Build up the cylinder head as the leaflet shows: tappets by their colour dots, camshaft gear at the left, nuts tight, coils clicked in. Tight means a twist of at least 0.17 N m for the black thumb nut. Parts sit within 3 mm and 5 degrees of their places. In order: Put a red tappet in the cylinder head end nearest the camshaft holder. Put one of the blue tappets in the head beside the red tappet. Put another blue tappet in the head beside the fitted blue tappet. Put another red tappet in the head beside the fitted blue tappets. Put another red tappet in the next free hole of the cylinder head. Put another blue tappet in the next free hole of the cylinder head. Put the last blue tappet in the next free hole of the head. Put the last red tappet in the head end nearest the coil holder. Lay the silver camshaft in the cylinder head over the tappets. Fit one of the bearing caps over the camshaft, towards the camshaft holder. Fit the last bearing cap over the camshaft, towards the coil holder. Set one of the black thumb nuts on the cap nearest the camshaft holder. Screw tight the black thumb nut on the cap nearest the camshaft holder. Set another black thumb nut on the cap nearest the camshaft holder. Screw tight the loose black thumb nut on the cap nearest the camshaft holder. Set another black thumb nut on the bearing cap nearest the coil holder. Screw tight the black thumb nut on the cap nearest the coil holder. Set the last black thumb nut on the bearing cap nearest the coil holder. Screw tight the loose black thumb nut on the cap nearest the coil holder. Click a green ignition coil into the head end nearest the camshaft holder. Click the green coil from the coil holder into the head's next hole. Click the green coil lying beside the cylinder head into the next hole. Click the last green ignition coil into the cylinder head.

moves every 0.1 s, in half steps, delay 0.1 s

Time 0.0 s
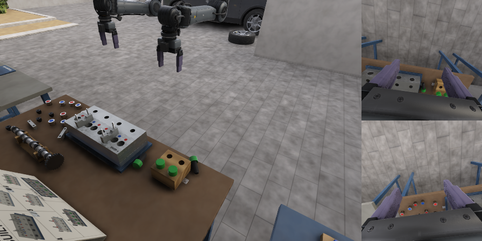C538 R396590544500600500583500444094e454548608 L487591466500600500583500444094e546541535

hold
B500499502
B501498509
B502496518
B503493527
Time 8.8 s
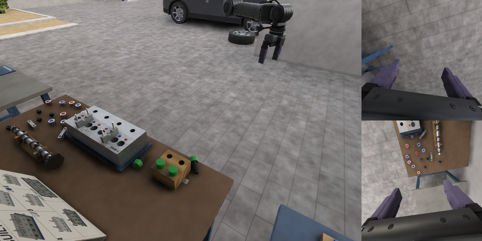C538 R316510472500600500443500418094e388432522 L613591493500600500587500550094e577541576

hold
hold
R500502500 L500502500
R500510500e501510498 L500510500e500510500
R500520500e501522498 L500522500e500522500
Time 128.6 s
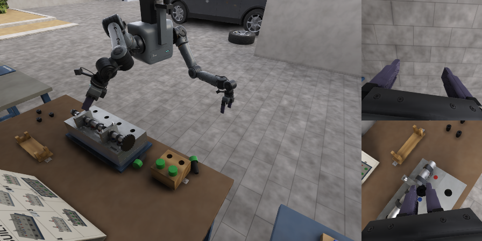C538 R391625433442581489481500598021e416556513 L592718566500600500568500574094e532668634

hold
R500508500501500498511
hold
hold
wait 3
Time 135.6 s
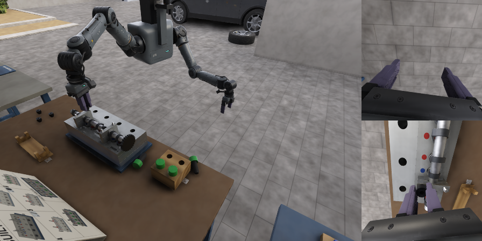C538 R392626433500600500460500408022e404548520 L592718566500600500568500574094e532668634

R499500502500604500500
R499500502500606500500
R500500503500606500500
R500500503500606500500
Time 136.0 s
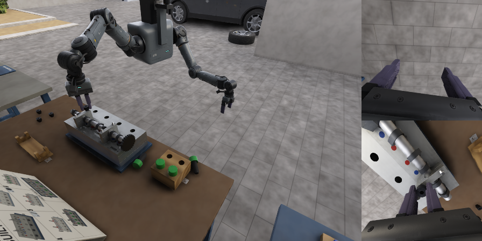C538 R392626433500600500406500466022e401550518 L592718566500600500568500574094e532668634

R500500503500606500500
R500500503500604500500
R502500501501604498500
R502500501501606498500
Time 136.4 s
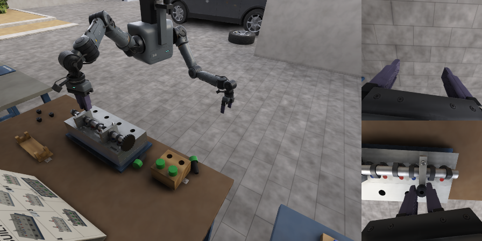C538 R392626433500600500410500544022e400554516 L592718566500600500568500574094e532668634

R502500501500606500500
R500500500500606500500
R500500500500604500500
R500500500500604500500e501508496
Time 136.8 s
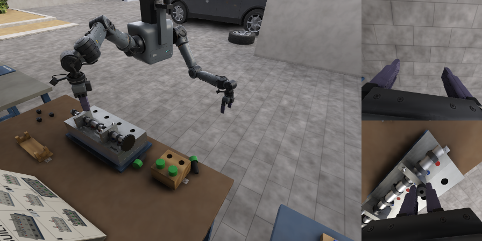C538 R392626433500600500471500596021e400559512 L592718566500600500568500574094e532668634

R500500500500606500500e498498503
R499500502500606500500e498496503
R499500502500606500500e498498503
R499500502500606500500e496502502
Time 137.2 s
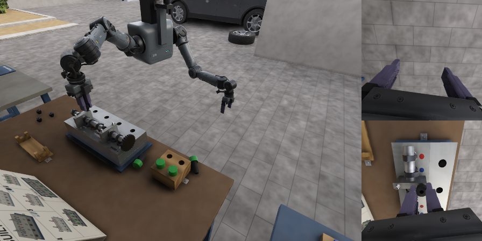C538 R392626433500600500549500587021e401560512 L592718566500600500568500574094e532668634

R500500503500606500500e497502500
R500500503500606500500e499498502
R500500503500606500500e499498502
R500500503500604500500e499500502
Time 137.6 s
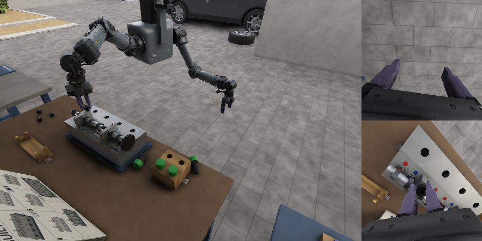C538 R392626433500600500597500524021e400560512 L592718566500600500568500574094e532668634

R500500503500606500500e500500500
R500500503500606500510
R502500501500606500509e502510494
R502500501500598500500
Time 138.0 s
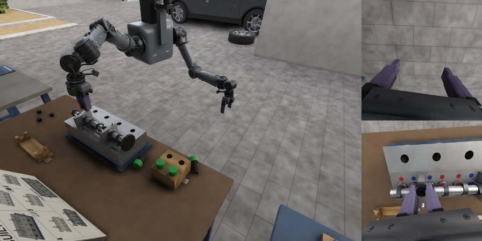C538 R392626433500600500584500446021e401561511 L592718566500600500568500574094e532668634

R502502501500560500500
R500502500
R498500499500502500500
hold
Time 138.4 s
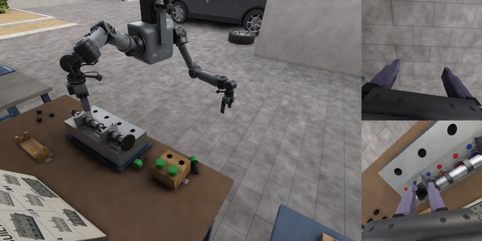C538 R392627433500600500551500414030e402563510 L592718566500600500568500574094e532668634

hold
hold
R500500500500454500500
R500500500500410500500
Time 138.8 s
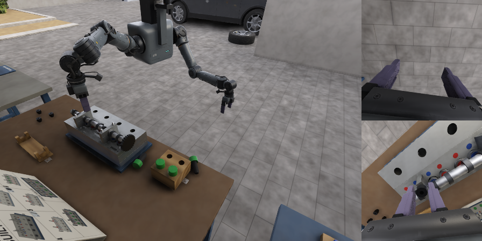C538 R392627433500600500555500416030e402563510 L592718566500600500568500574094e532668634

R500498500500396500500
R500498500500394500500
R500498500500394500500
R500500500500396500500
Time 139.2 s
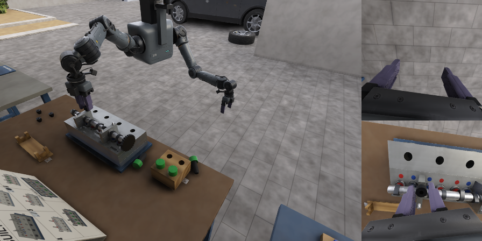C538 R392626433500600500598500481030e400558513 L592718566500600500568500574094e532668634

R500500500500396500500
R500500500500394500500
R500500500500394500500
R500500500500396500500
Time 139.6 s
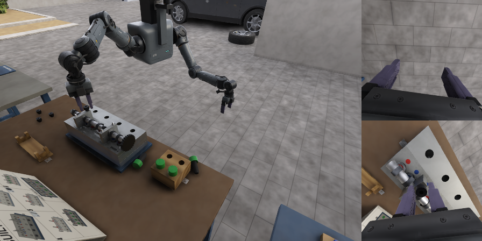C538 R392627433500600500581500558030e400553516 L592718566500600500568500574094e532668634

R500500500498396499500
R500498500498394499500
R500498500500394500500
R500500500500396500500
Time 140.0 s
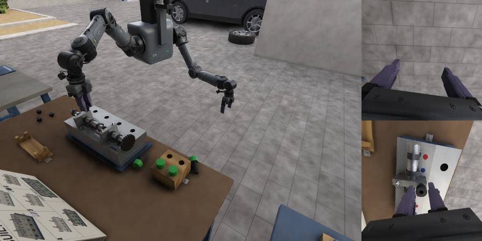C538 R392627433500600500514500599030e401550518 L592718566500600500568500574094e532668634

R500500500500396500500
R500500500500394500500
R500500500500394500500
R500500500498396499500
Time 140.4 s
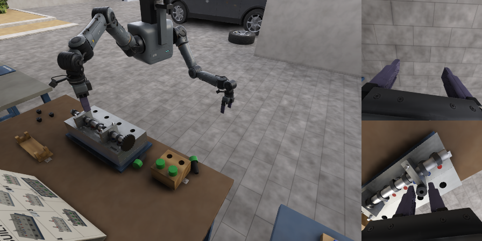C538 R392626433500600501437500578030e403548520 L592718566500600500568500574094e532668634

R500500500498396499500
R500500500500394500500
R500500500500396500500
R501500498500396500500
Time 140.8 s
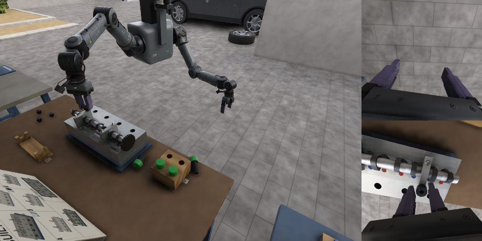C538 R392627433500600500400500509030e405548520 L592718566500600500568500574094e532668634

R500500500500394500500e510514487
R500500500500394500500
R500500500500396500500
R500500500501396498500
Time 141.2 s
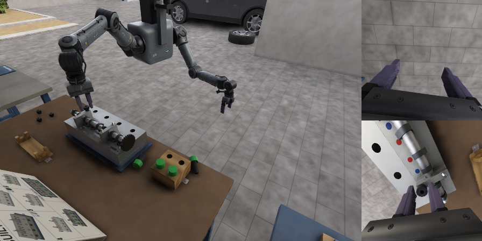C538 R392626433499600500425499434030e407550517 L592718566500600500568500574094e532668634

R500502500501394498500
R500502500500394500500
R502500501500396500500
R502500501501396498500
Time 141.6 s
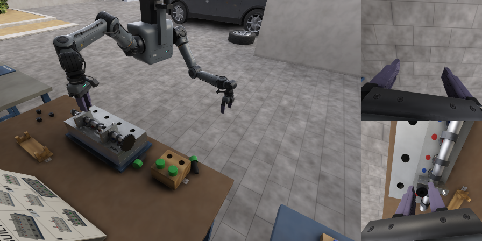C538 R392627433499600500497500400030e408554514 L592718566500600500568500574094e532668634

R500500500501396498500
R498500499500394500500
R500500500500394500500e495516491
R502500501500402500500e498500499
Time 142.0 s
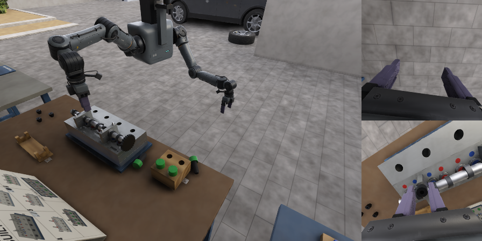C538 R392627433500600500570500429030e406560511 L592718566500600500568500574094e532668634

R500500500500440500500
hold
R500500500
R500500500500500500482
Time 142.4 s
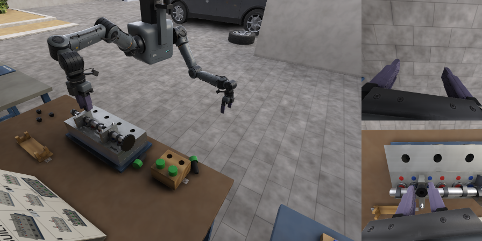C538 R392626433500600500591500459030e406560511 L592718566500600500568500574094e532668634

hold
hold
hold
hold
hold
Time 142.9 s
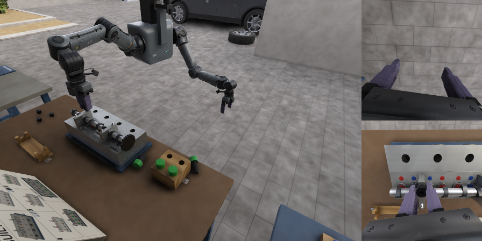C538 R392626433500600500591500459023e406560511 L592718566500600500568500574094e532668634

R500500500500508500500
R500500500500546500500
R500500500500586500500
R500500500500602500500
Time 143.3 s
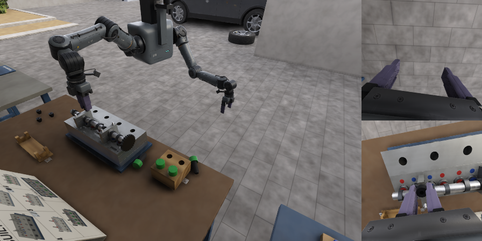C538 R392626433500600500579500438023e406559511 L592718566500600500568500574094e532668634

R500500500500604500500
R500500500500606500500
R500500500500606500500
R500500500498606499500
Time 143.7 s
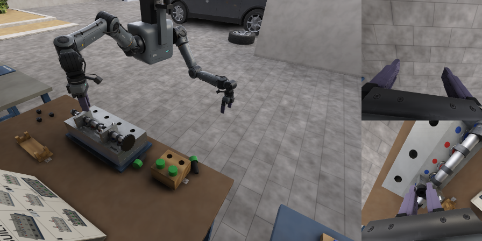C538 R392627433500600500510500400023e408554515 L592718566500600500568500574094e532668634

R499500502498604499500
R499500502500604500500
R499500502500606500500
R499500502500606500500
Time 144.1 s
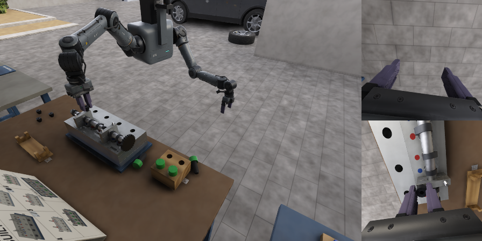C538 R392627433500600500435500424023e407550518 L592718566500600500568500574094e532668634

R500500503500604500500
R500500503500604500500
R500500503500606500500
R500500503500606500500
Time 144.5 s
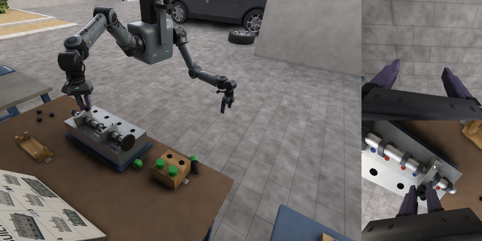C538 R392627433500600500400500495023e405548519 L592718566500600500568500574094e532668634

R500500503500606500500
R500500503500604500500
R502500501500604500500
R502500501500606500500
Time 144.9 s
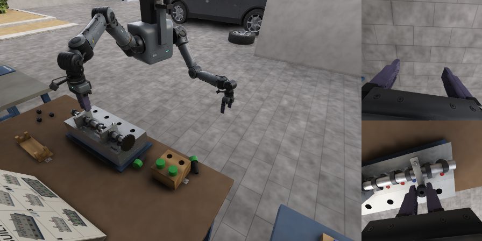C538 R392627433500600500428500569023e403548520 L592718566500600500568500574094e532668634

R502500501500606500500
R502500501500604500500
R502500501498604499500
R502500501498606499500
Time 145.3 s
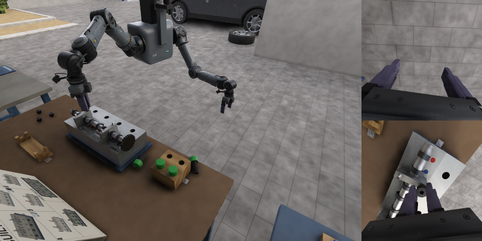C538 R391627433500600500500500600023e401550518 L592718566500600500568500574094e532668634

R503500500500606500500
R503500500500606500500
R503500500498604499500
R503500500498604499500
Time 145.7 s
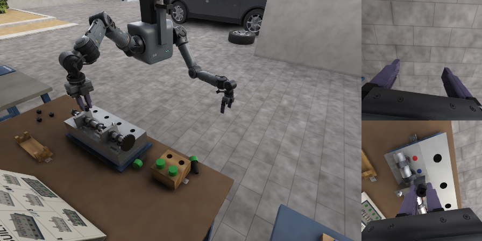C538 R392627433499600500573500568023e400554515 L592718566500600500568500574094e532668634

R501500498498606499500
R501500498498606499500
R501500498498606499500e502514491
R501500498500606500500e502506497
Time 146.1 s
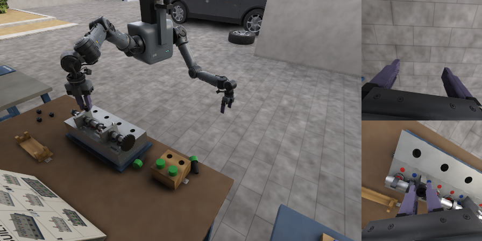C538 R392627433500600500600500494023e400559512 L592718566500600500568500574094e532668634

R501500498500604500510
R500500500498606499507e499512492
R500500500498598499500
R500500500500560500500
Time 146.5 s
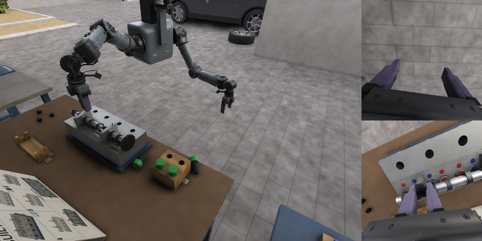C538 R392627433500600500565500424031e401562511 L592718566500600500568500574094e532668634

R498502499500520500500
hold
hold
R500500500
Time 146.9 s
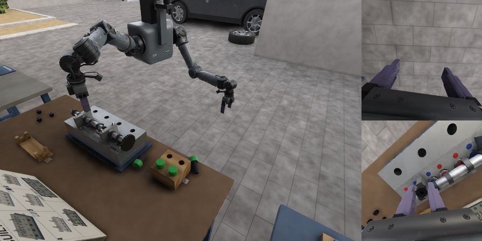C538 R392627433500600500551500414030e401563510 L592718566500600500568500574094e532668634

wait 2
R500500500500456500500
R500500500500410500500
R500498500500394500500
R500500500500394500500e495468519
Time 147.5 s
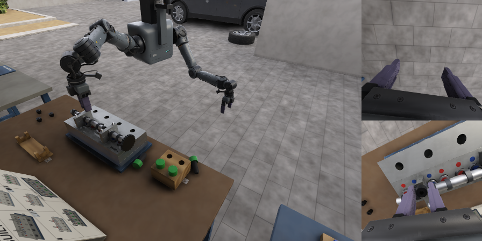C538 R392627433500600500576500436030e400561511 L592718566500600500568500574094e532668634

R500500500500396500500
R500500500500396500500
R500500500500394500500
R500500500500394500500
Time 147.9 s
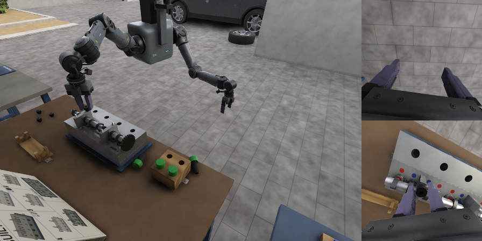C538 R392627433500600500599500511030e400555515 L592718566500600500568500574094e532668634

R500500500497396500500
R500498500498396499500
R500498500500396500500
R500500500499396502500
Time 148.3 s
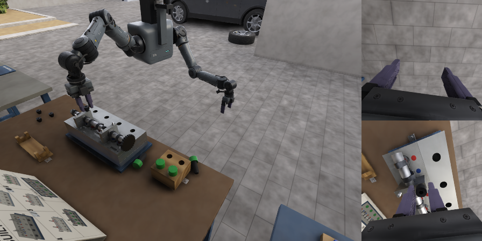C538 R392627433501600500560500580030e400551518 L592718566500600500568500574094e532668634

R500500500500394500500
R500500500500394500500
R498500499500396500500
R498500499500396500500
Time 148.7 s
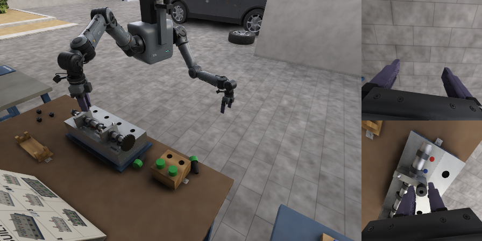C538 R392627433500600500483500599030e402548519 L592718566500600500568500574094e532668634

R500500500500394500500
R502500501500394500500
R500500500498396499500
R500500500498396499500
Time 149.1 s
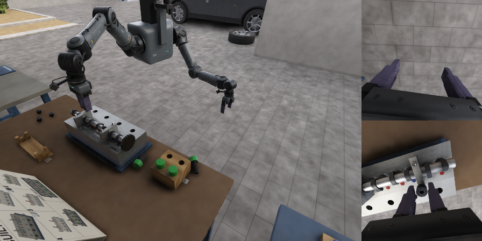C538 R392627433500600500417499556030e404548520 L592718566500600500568500574094e532668634

R500500500500396500500
R500500500500394500500
R500500500500394500500e509514489
R500500500500396500500
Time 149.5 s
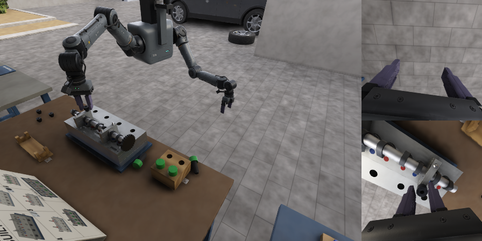C538 R392627433500600500402500478030e406548519 L592718566500600500568500574094e532668634

R500500500500396500500
R500500500501394498500
R500500500501394498500
R500500500500396500500
